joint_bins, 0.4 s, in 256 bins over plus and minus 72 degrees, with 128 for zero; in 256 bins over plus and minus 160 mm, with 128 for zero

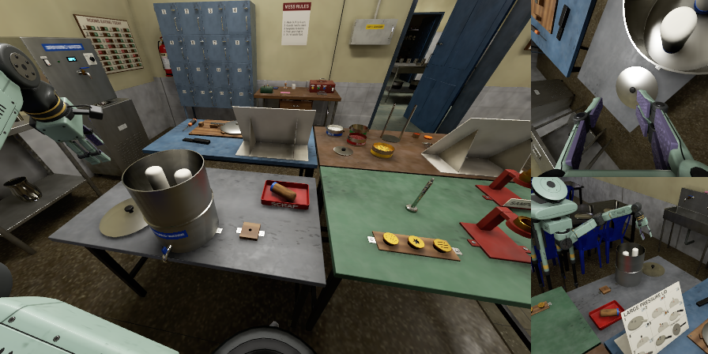R joints -83 111 73 61 80 86 81, 713 487 356, 45 15 -88, -80 -39 -47, 54. Torso joints 585. Base. Camera 243 -1 608, 79 -1 -61, -2 -100 0

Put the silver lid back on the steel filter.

119 117 129 137 132 107 85 115 128 128 128 128
